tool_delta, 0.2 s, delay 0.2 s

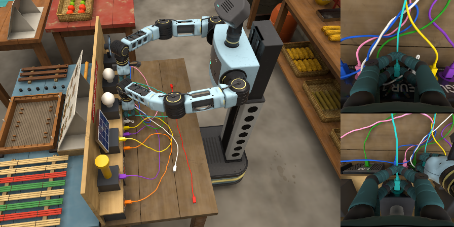R -241 1046 1035, 0 100 0, 14 0 -99, 0, tips 19 -5 130, 19 4 132, -19 11 131, -19 -12 130. L -223 1182 918, 0 100 0, 14 0 -99, 0, tips 19 3 130, 19 -6 132, -19 -12 131, -19 11 130. Base. Camera 1229, 0 79 62, 100 0 0

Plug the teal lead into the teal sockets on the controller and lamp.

R504499498500500504528t500483501i500517499m500509501r500492500 L501502497500500498524t500518502i500487500m500491501r500509501 B500500500
